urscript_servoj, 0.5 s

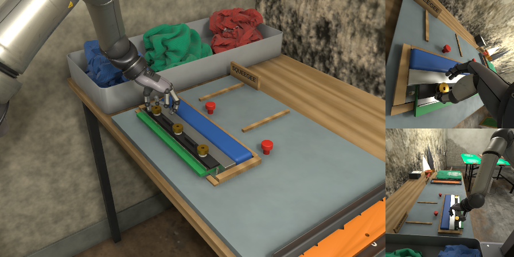R joints 129 -9 36 102 -82 -57 137, 481 10 58, 0 0 -100, 74 -67 0, 45, tips 14 8 105, 20 65 105, 6 66 106, -8 34 55. Torso joints 748. Base. Camera 85 -756 582, 44 69 -57, 83 -56 -3
servoj([2.2524, -0.1567, 0.6254, 1.7780, -1.4396, -0.9955, 2.3829])
rq_move(113)
set_thumb([0.014, 0.008, 0.105])
set_index([0.020, 0.065, 0.105])
set_middle([0.006, 0.066, 0.106])
set_ring([-0.008, 0.034, 0.055])
set_torso([0.748])
set_base([0.000, 0.000, 0.0000])

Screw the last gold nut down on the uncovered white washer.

servoj([2.3039, -0.1410, 0.6218, 1.8822, -1.5828, -0.8820, 2.3388])
rq_move(159)
set_thumb([0.013, 0.022, 0.103])
set_index([0.019, 0.060, 0.105])
set_middle([0.005, 0.059, 0.104])
set_base([0.000, 0.000, -0.0002])
